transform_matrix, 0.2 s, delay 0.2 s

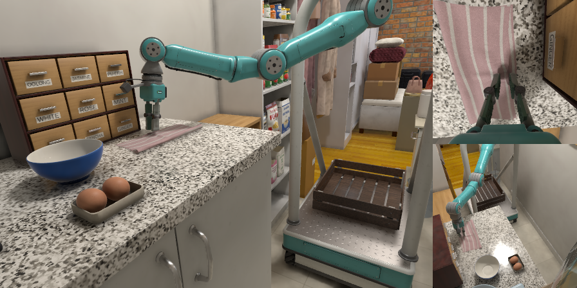R 975 -507 940, 17 -2 -99, -10 -100 0, 18. Camera 1557 167 1165, -76 -55 -33, -57 82 -7
matrix: 0.981 -0.096 0.170 0.975 -0.095 -0.995 -0.019 -0.507 0.171 0.002 -0.985 0.940; gripper: 0.018

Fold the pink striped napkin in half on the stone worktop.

matrix: 0.980 -0.096 0.177 0.962 -0.094 -0.995 -0.021 -0.492 0.178 0.004 -0.984 0.988; gripper: 0.044
